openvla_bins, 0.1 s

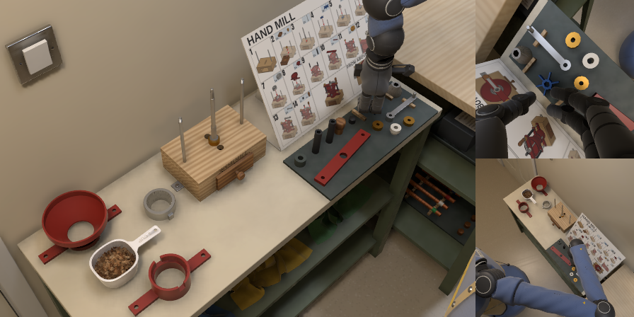R 329 -144 1457, 6 43 90, -11 90 -42, 22, tips 0 -46 177, 15 1 171, -15 -3 166. Base. Camera 1095, 0 -63 -78

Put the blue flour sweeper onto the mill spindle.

127 131 132 128 128 128 32 128 128 128 128 128 128 128 127 127 128 128 128
